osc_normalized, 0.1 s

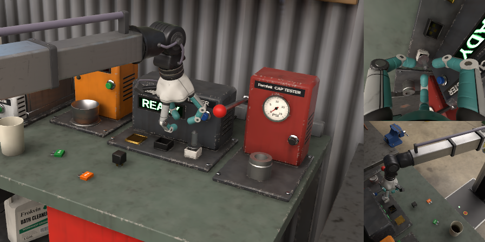R 875 -221 1008, 27 -7 -96, 95 -17 28, 36, tips 0 -27 133, 22 13 133, -22 13 133. Camera -160 -728 1504, 83 40 -39, 45 -89 5

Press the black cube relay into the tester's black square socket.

[-0.097, 0.110, 0.007, -0.008, -0.027, 0.029, 0.34, 0.000, 0.000, 0.000, 0.000, 0.000, 0.000, 0.000, 0.000, 0.000]
